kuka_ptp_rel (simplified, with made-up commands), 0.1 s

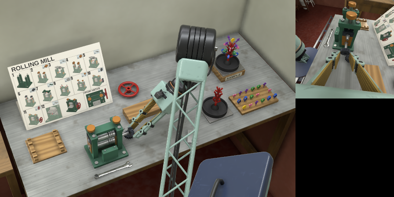R joints 127 41 110 40 65 -154, -172 -591 67, 70 -3 -71, -3 -100 0, 39. Torso joints 33. Base. Camera 411 469 1611, -34 -58 -74, -88 47 4

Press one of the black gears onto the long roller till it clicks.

PTP_REL {A1 -0.11, A2 -0.02, A3 0.07, A4 0.09, A5 -0.07, A6 0.01}
GRIP(30.4)
